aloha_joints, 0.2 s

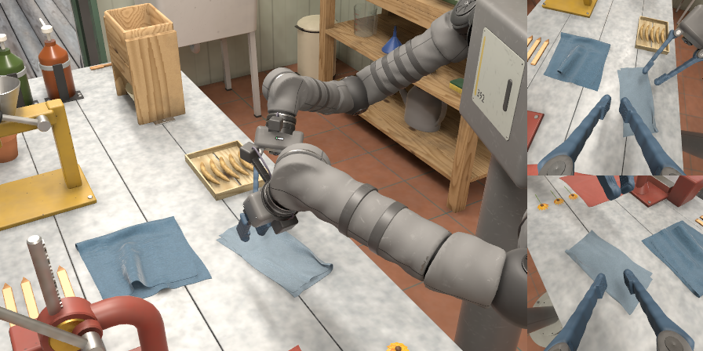R joints 43 25 -42 106 -145 93 -59, 546 3 933, 22 63 -75, 98 -14 17, 35. L joints 72 53 -69 102 -107 73 -42, 593 161 1002, 27 -56 -79, -91 -42 -2, 18. Camera 640 1046 1701, -7 -83 -55, -99 10 -3
[1.263, 0.925, -1.204, 1.779, -1.872, 1.282, -0.735, 0.14, 0.746, 0.441, -0.734, 1.855, -2.525, 1.630, -1.033, 0.28]

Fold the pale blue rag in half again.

[1.247, 1.086, -1.169, 1.827, -1.754, 1.325, -0.890, 0.14, 0.737, 0.384, -0.791, 1.933, -2.727, 1.651, -0.713, 0.28]
